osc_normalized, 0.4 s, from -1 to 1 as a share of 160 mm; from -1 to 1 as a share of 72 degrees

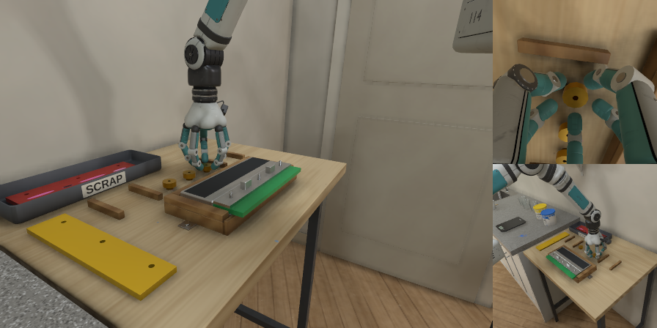R 598 -265 28, 0 0 -100, -42 91 0, 42, tips 0 -29 147, 28 -9 147, 17 23 147, -17 23 147, -27 -9 147. Base. Camera 368 396 258, 18 -93 -32, -98 -20 3

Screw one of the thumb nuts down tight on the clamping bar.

[0.000, -0.003, -0.043, 0.000, 0.000, 0.000, 0.47, 0.000, 0.000, 0.000, 0.000, 0.000, 0.000, 0.000, 0.000, 0.000, 0.000, 0.000, 0.000, 0.000, 0.000, 0.000, 0.000, 0.000, 0.000]
